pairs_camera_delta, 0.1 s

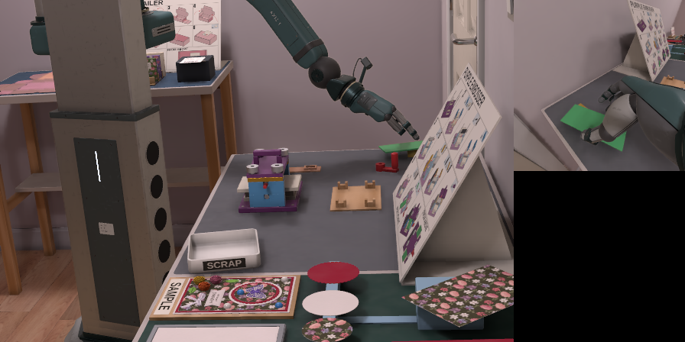R 347 -92 1988, 72 59 37, 27 25 -93, 44, tips 15 6 124, 15 87 125, 7 43 74. Base. Camera 591, -8 -95 -30

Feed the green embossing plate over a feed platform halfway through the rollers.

position x=+0 y=+6 z=+2 rotation rx=+0.0 ry=+0.0 rz=+0.0 grip=-1 thumb thumb_x=+0 thumb_y=+0 thumb_z=+0 index index_x=+0 index_y=+0 index_z=+0 middle middle_x=+0 middle_y=+0 middle_z=+0 | base forward=+0 left=+0 turn_left=+0.0
